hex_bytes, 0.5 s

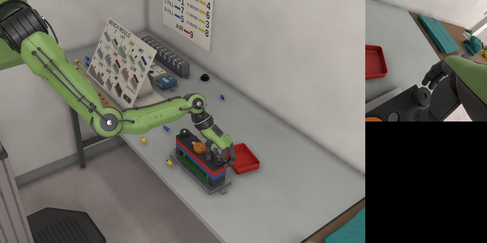R 142 959 1062, -5 99 -9, 90 1 -43, 51, tips 15 14 124, 24 80 126, 6 80 125, -10 41 64. Base. Camera 1085, 1 60 80, 100 -2 0

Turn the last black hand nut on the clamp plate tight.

7EC8096D08138398F3786800800800800800800800800800800800800800800800
